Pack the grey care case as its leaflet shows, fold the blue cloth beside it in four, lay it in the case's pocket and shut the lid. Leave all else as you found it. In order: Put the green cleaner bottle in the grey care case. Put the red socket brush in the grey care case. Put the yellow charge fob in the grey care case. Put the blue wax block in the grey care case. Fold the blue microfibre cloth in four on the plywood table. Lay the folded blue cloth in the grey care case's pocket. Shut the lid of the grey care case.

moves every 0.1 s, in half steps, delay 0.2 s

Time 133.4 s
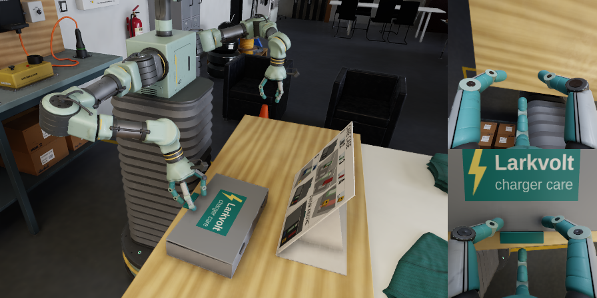C530 R483666449534593486425518437073t500456646i540521646m462522647e398590439 L562632599500600500539500408060t500538647i533481646m467481646e545566666

Ri491504501
Ri490504501
Ri489504500
R489522503
R489512503i488504500
R491496503i488505500
R491464503i487505500
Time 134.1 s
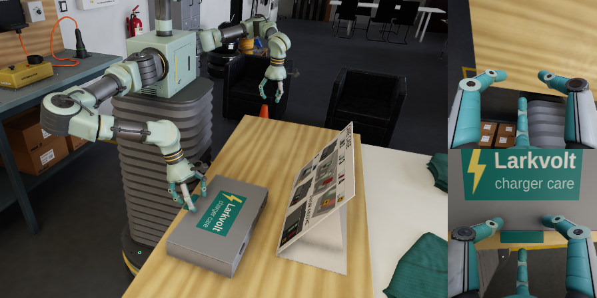C530 R483666449533593487425518437074t500456647i541521647m462522647e399590438 L562632599500600499539499408060t500538647i533481646m467481646e545566666

R495430503t500501500
R500398500i493502500
R502386501i505497500
R501402502t500500499i508496500
R501426502i508497500
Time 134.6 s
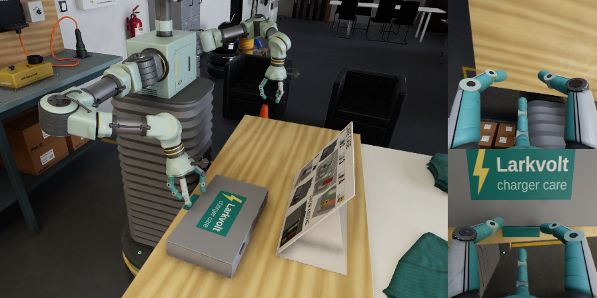C530 R482659448530595488424516437069t500456647i529526647m462522647e397589439 L562632598500600500539500408060t500538647i533481646m467481646e545566666

R501454502
hold
hold
hold
hold
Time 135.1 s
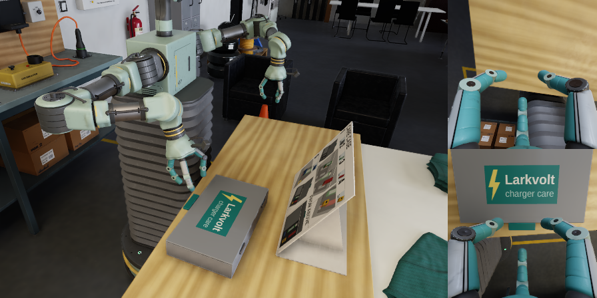C530 R482645449529595489424516437072t500456646i537522647m462522647e396588439 L562632598500600500539500408060t500538647i533481646m467481646e545566667

hold
hold
hold
R499498504
R501498504
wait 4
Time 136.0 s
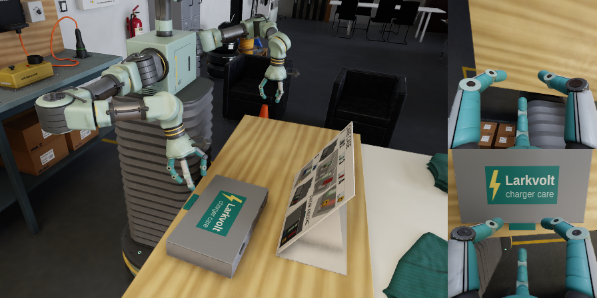C530 R483645449529595489424516437072t500456646i538522647m462522647e397588439 L562632598500600500539500408060t500538647i533481646m467481646e545566667

hold
hold
hold
hold
hold
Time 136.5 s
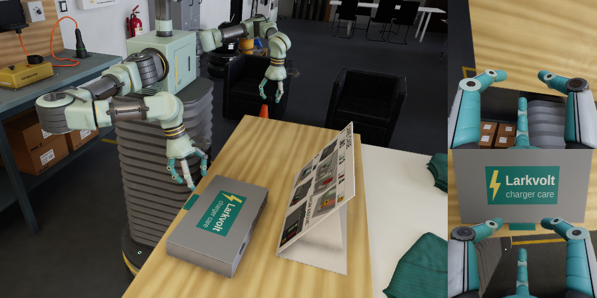C530 R483645449529595489424516437072t500456646i538522647m462522647e397588439 L562632598500600500539500408060t500538647i533481646m467481646e545566667

hold
hold
hold
hold
hold
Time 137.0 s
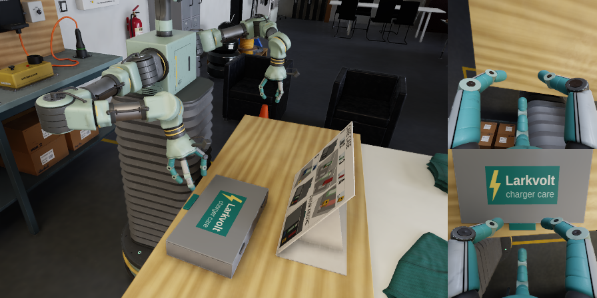C530 R483645449529595489424516437072t500456646i538522647m462522647e397588439 L562632598500600500539500408060t500538647i533481646m467481646e545566667

done
